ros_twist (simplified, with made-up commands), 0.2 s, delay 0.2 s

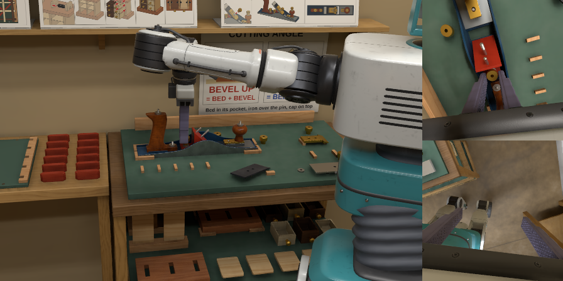R 269 -200 302, 0 0 -100, 0 -100 0, 128. L 305 575 65, 0 0 -100, -94 -34 0, 26. Base. Camera -977 162 682, 88 23 -42, 27 -96 4

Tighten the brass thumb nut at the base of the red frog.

right_twist: {linear: {x: 0.000, y: 0.000, z: 0.000}, angular: {x: 0.00, y: 0.00, z: 0.00}}
right_gripper: {position: 0.128}
left_twist: {linear: {x: -0.003, y: 0.000, z: 0.000}, angular: {x: 0.00, y: 0.00, z: 0.45}}
left_gripper: {position: 0.017}
cmd_vel: {linear: {x: 0.000, y: 0.000}, angular: {z: 0.00}}
